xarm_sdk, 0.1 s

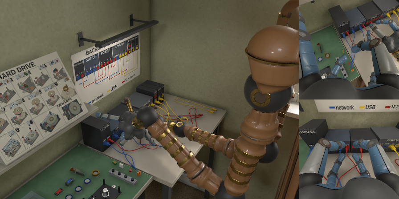R 750 -81 110, 98 -4 -21, -18 -70 -69, 41, tips 0 -31 179, 30 0 178, 0 30 178, -33 0 178. L 665 145 223, 65 -36 -67, 8 -85 52, 25, tips 0 22 163, 146 0 157, 0 -22 163, -145 0 158. Base. Camera -13 1035 1011, 45 -74 -49, -85 -52 0
right.set_servo_cartesian([750.2, -81.3, 110.0, -106.8, -43.6, -80.8])
right.set_gripper_position(180)
right.move_thumb(0.0, -30.6, 178.6)
right.move_index(30.4, -0.3, 178.5)
right.move_middle(-0.4, 30.3, 178.5)
right.move_ring(-32.9, 0.1, 178.1)
left.set_servo_cartesian([664.7, 144.6, 223.4, 142.0, -31.6, 27.4])
left.set_gripper_position(110)
left.move_thumb(0.0, 22.5, 162.9)
left.move_index(146.3, -0.3, 157.3)
left.move_middle(0.2, -22.4, 162.7)
left.move_ring(-145.4, 0.1, 158.0)
base.move(0.0, 0.0, 0.0)

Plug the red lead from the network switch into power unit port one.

right.set_servo_cartesian([737.7, -116.3, 143.5, -111.5, -43.3, -77.6])
right.set_gripper_position(185)
right.move_thumb(0.0, -31.0, 178.6)
right.move_index(31.1, -0.3, 178.1)
right.move_middle(-0.5, 31.3, 178.5)
right.move_ring(-32.1, 0.1, 179.0)
left.set_servo_cartesian([664.9, 144.8, 223.3, 142.0, -31.6, 27.4])
left.set_gripper_position(109)
left.move_thumb(0.0, 23.1, 162.3)
left.move_index(146.9, -0.1, 156.8)
left.move_middle(0.3, -22.7, 162.7)
left.move_ring(-145.6, 0.2, 157.8)
